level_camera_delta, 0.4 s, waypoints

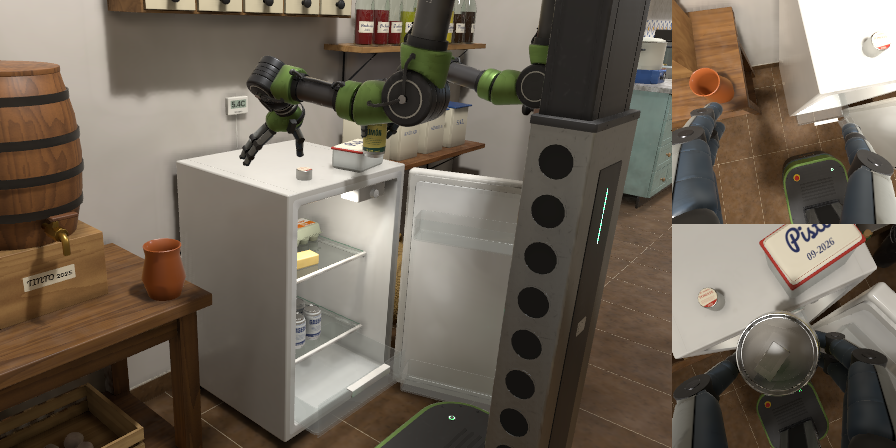R 128 322 1710, -22 90 38, 87 0 50, 56, tips 0 -40 145, 12 33 147, -12 32 146. L -139 336 1441, -27 87 42, 84 0 54, 126, tips 0 75 145, 12 -74 147, -12 -74 147. Camera 1325, 1 33 94, 100 -4 0

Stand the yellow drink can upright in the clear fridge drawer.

R517609489500497500486t500535489i500471491m500471491 L500609500
